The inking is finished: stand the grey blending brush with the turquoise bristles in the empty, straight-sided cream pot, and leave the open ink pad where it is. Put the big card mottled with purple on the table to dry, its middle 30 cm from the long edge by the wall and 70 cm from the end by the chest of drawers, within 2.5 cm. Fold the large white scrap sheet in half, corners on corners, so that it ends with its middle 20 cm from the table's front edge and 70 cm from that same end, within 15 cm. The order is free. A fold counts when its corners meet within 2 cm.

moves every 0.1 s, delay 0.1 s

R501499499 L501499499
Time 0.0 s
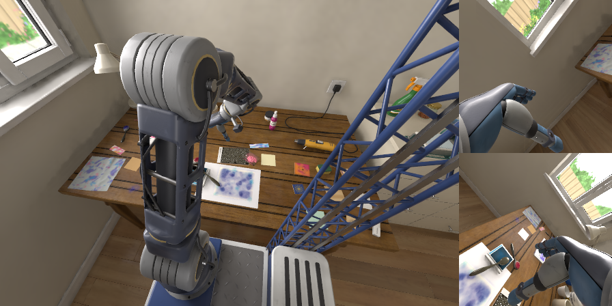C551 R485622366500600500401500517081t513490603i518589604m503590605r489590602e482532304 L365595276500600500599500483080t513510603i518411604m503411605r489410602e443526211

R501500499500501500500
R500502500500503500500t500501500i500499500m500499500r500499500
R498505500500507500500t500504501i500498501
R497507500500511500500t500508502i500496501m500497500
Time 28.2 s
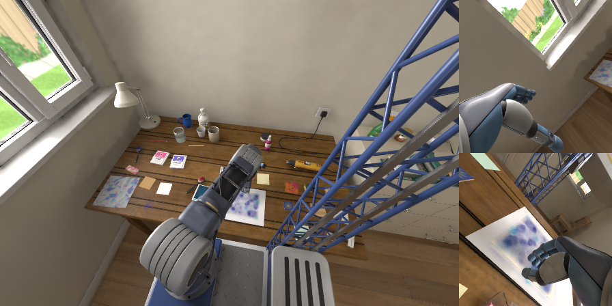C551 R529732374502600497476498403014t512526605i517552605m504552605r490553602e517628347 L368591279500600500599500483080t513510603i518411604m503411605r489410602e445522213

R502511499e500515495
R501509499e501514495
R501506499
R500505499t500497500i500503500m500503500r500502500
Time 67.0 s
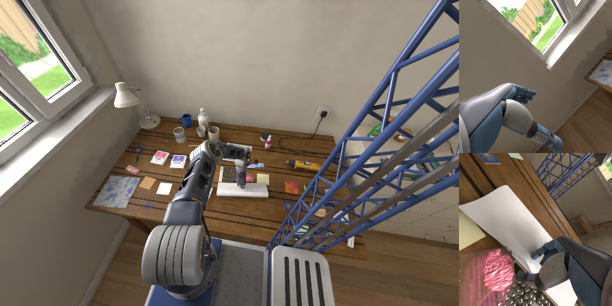C551 R522736386502599517492517402022t513515604i513563605m505537562r492534555e480633357 L368591279500600500599500483080t513510603i518411604m503411605r489410602e445522213

R501501500
hold
Ri499506501
R500502499501500500500
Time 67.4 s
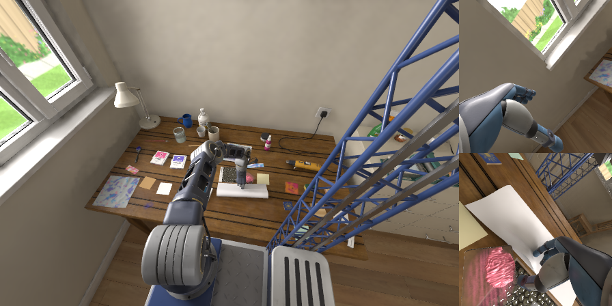C551 R522736386502599517492517402028t513512604i513569605m505537562r492534555e480633357 L368591279500600500599500483080t513510603i518411604m503411605r489410602e445522213

Ri499504501
hold
R500503497i500503500
R500503495i500502500
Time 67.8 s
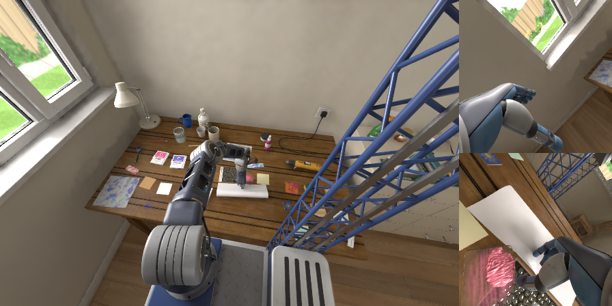C551 R522735386502599517493517402028t513512604i512569606m505537562r492534555e480633357 L368591279500600500599500483080t513510603i518411604m503411605r489410602e445522213

R499503493
R498502488502500501500
R498502482i500504500e486491502
R497502480502500500500i500505500e487491503
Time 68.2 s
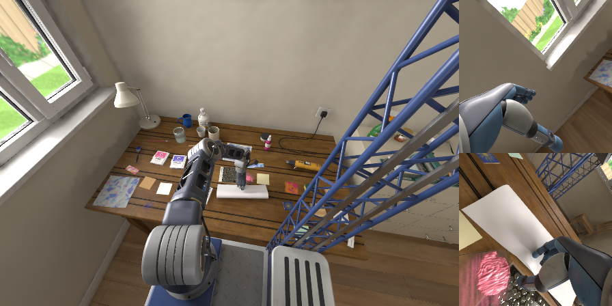C551 R521735383502598519493519402027t513512604i513566605m505537562r492534555e478631357 L368591278500600500599500483080t513510603i518411604m503411605r489410602e445522213

R498502479503500500500e490489503
R497501478
R497501478502500500500i500507500
R497501479502500500500
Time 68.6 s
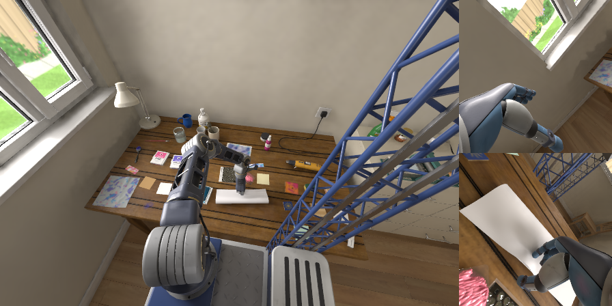C551 R520735374502598522493522403027t513512604i513565605m505537562r492534555e473626359 L368591278500600500599500483080t513510603i518411604m503411605r489410602e445522213

R497501479502500500500
R498501479502499500500
R497502479503499500500i499506501
R497502480
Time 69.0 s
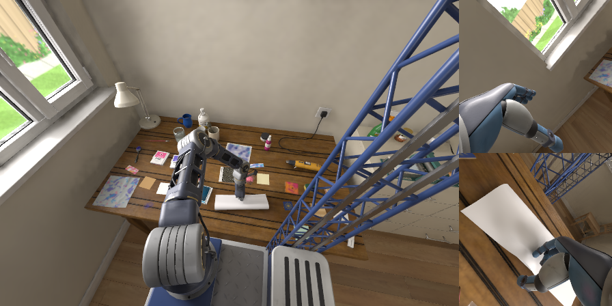C551 R519735365502597525495526403027t513512604i513566605m505537562r492534555e470620359 L368591278500600500599500483080t513510603i518411604m503411605r489410602e445522213

R498502481502500501500
R498502485
R499502490
Ri500508500
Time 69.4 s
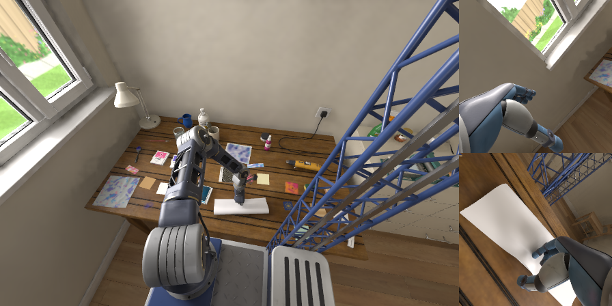C551 R518735360502596527495527404026t513512604i512565606m505537562r492534555e470617360 L368591278500600500599500483080t513510603i518411604m503411605r489410602e445522213

Ri500509500
R500502498
hold
Ri500509499
R500502498502500500500t500501500i500503500
R499502496506496500500t500505500i500495500m500500499
